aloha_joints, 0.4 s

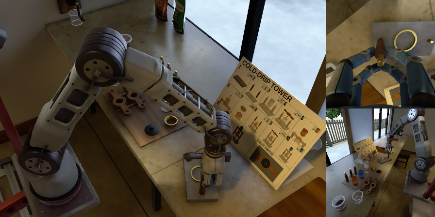R joints 34 27 108 0 45 -95, 741 -293 107, 0 0 -100, 49 87 0, 15, tips 18 -15 146, 18 16 146, -18 5 142, -18 -5 142. Torso joints 315. Base. Camera 279 -761 1089, 36 60 -71, 85 -52 0
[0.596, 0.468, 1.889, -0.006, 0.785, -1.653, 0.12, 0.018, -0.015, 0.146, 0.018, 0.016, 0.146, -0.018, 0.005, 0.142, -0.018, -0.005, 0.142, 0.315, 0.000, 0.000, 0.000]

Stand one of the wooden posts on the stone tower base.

[0.596, 0.470, 1.890, -0.006, 0.783, -1.653, 0.17, 0.018, -0.020, 0.146, 0.018, 0.021, 0.146, -0.018, 0.010, 0.143, -0.018, -0.010, 0.143, 0.315, 0.000, 0.000, 0.000]
